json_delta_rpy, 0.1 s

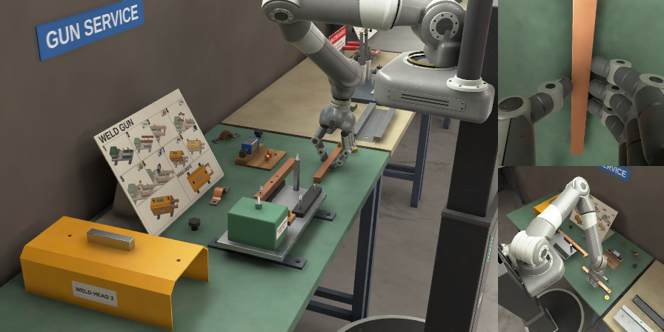R 368 -124 30, 10 1 -100, -99 -11 -10, 18, tips 0 -22 176, 30 19 179, 0 19 178, -30 19 178. Base. Camera -301 1595 851, 45 -79 -42, -87 -49 0

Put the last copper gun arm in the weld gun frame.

{"arm": {"grip": 0.01}}
